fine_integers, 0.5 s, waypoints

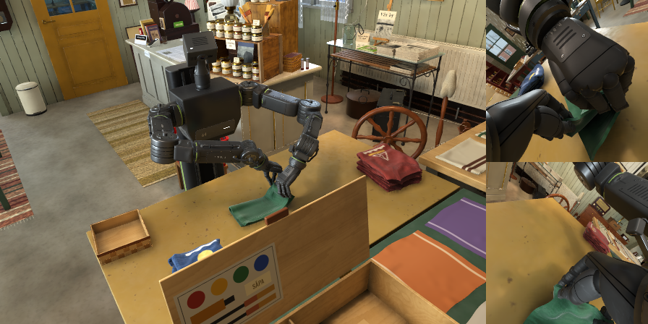R 473 62 71, 0 3 -100, 7 100 3, 0, tips 11 31 105, 18 42 106, 2 44 108, -10 39 102, -23 40 92. L 561 54 71, 0 3 -100, -2 100 3, 0, tips 13 -36 105, 18 -45 106, 2 -43 105, -11 -38 102, -24 -40 92. Base. Camera 1469 -597 888, -76 40 -52, 51 86 -8
47283,6161,7064,-1059,-31371,-469,0,1106,3088,10503,1805,4217,10550,217,4420,10770,-1044,3853,10206,-2271,3957,9179,56137,5405,7058,-261,31395,400,0,1271,-3617,10488,1837,-4496,10615,211,-4343,10455,-1091,-3780,10175,-2362,-4019,9187,0,0,0

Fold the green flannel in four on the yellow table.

47320,6202,6975,-1052,-31374,-252,13,1945,7368,7740,1428,1716,9037,517,2697,9783,-1037,3820,10190,-2260,3951,9177,56170,5851,6658,-266,31390,-107,0,1941,-7689,7689,1513,-2032,9267,407,-3300,9899,-1086,-3763,10166,-2352,-4016,9187,24,-3,0
